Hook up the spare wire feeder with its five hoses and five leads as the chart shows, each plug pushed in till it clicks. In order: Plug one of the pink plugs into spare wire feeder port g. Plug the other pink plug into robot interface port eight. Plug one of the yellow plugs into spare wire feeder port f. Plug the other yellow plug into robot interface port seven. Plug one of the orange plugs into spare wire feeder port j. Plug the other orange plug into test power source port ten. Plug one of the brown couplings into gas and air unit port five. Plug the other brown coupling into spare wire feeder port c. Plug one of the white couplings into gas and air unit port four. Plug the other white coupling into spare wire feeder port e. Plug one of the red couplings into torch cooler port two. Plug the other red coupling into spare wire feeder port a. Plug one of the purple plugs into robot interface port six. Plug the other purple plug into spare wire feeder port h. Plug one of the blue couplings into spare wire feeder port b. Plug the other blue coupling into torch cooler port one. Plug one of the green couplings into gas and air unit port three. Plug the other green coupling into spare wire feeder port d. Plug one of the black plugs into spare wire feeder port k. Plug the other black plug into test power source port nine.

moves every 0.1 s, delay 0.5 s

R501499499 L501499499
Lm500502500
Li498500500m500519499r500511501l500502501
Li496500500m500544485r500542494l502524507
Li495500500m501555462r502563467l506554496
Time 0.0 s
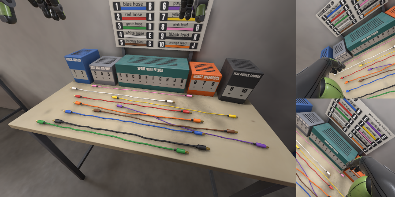C538 R523498324500600499502501600096t515488623i521606624m504606625r487607622l472604602e578499282 L447498313501600500499500400096t515512623i521394624m504394625r487393622l472396602e402486238

Lm502540457r503550448l507561468
Li498500500m502517470l505538455
Lm501504488l501510465
Lm500501494l500499487
Lm500500495r500499495l501500495
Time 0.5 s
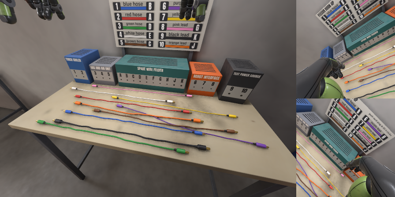C538 R523498323500600499502501600096t515488623i521606624m504606625r487607622l472604602e578499282 L447498313501600500499500400085t515512623i518395624m504429617r487424620l473412608e402486238

Rm500498500 Ll501499497
Ri498500500m500481499r500489501l500498501 Lr500500498l501500498
Ri496500500m500456485r500458494l502476507 Lr500500499l500500499
Ri495500500m502445462r502437467l506446496 Ll500500499
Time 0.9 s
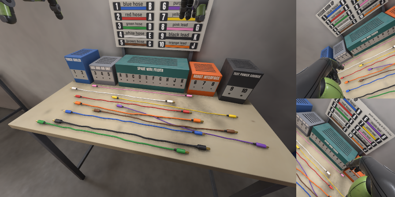C538 R523498323500600499502501600096t515488623i521606624m504606625r487607622l472604602e578499282 L447498313501600500499500400072t515512623i515395624m506457579r490461571l478462564e402486238

Rm502460457r503450448l507440468
Ri498500500m502483470l505462455
Rl501489465
Rm500499494l500500486
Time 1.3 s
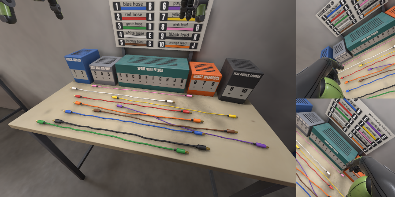C538 R523498323500600499502501600096t515488623i520606624m504593625r487599622l472602603e578499282 L447498313501600500499500400072t515512623i515394624m506457574r490460567l479461561e402486238

Rm500500495r500501495l500501494
R500497499 L500497499
R500491499e500491500 L500490499e500491500
R501482499e501483500 L501482499e500482500
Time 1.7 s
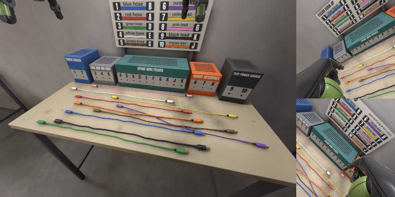C538 R523498323500600499502501600071t515488623i516605624m506544580r490539572l479537570e578499282 L447498313501600500499500400072t515512623i515394624m506457574r490460566l479461560e402486238

R501475499e499477500 L502475500e501477500
R501473500e497477499 L501473500e502477501
R501475499e498477499 L501475499e501478501
R501478499e500479500 L501478499e500479500
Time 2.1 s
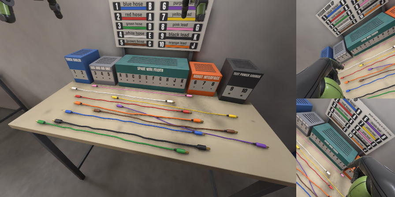C538 R523498323500600499502501600072t515488623i515605624m506544574r490540567l478539560e577499282 L446498313501600500499500400072t515512623i515394624m506457574r490460566l479461560e402486238

R501480499e501480500 L500479499e499479500
R500480499e501479500 L500479499e499479499
R500483499e503481501 L501483499e497480499
R501490499e503489502 L501491499e497488499
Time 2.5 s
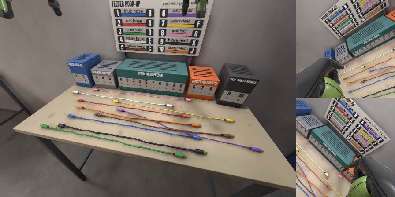C538 R523497324499600499502501600072t515488623i515606624m506544574r490540566l478539560e577500282 L447496313501600500499500400072t515512623i515394624m506457574r490460566l479461560e403487238

hold
hold
hold
hold
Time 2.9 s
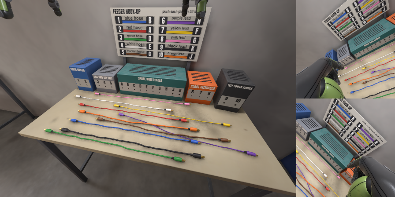C538 R523497323500600499502501600072t515488623i515606624m506544574r490540566l478539560e577500282 L447497313501600500499500400072t515512623i515394624m506457574r490460566l479461560e403487238

hold
B501503492
B503508475
B505513457
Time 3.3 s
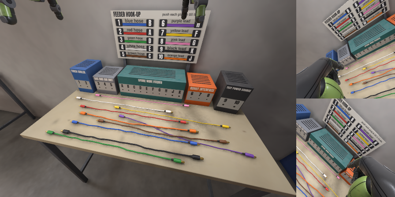C538 R523499324500600499502501600072t515488623i515606624m506544574r490540566l478539560e578499282 L447498313501600500499500400072t515512623i515394624m506457574r490460566l479461560e402486238

B507516447
B507517447
B506514456
B503508474
hold
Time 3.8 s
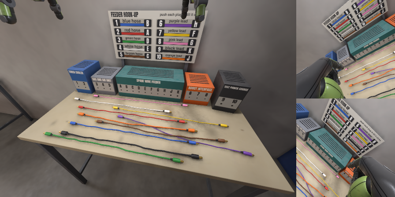C538 R523498324499600499502501600072t515488623i515606624m506544574r490540566l478539560e577499283 L447498313501600500499500400072t515512623i515394624m506457574r490460566l479461560e401486238

hold
hold
hold
hold
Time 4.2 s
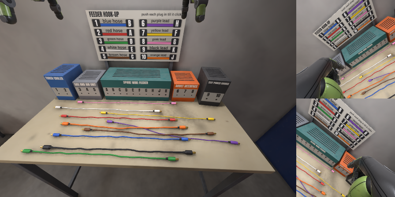C538 R523498324500600499502501600072t515488623i515606624m506544574r490540566l478539560e578499282 L447499313501600499499499400072t515512623i515394624m506457574r490460566l479461560e403486238

hold
hold
hold
hold
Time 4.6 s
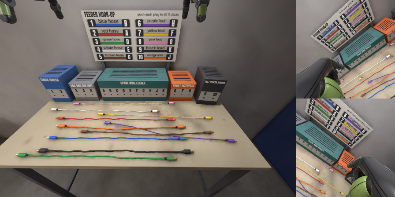C538 R524498323499600499502501600072t515488623i515606624m506544574r490540566l478539560e577499282 L447498313501600500499500400072t515512623i515394624m506457574r490460566l479461560e402486238

R501500499502493501500t500511501i500489501e508501498 L501512494498494498500t500489501i500511501e493505503
R500501500503486502500e516503495 L499526491495488496500e485511507
R501502501505480502500t500514501i500486501e523505493 L494537487493482494500t500486501i500514501e480515503
R501503502506476502500t500512500i500487500 L488542483492477492500t500488500i500513500e479515494
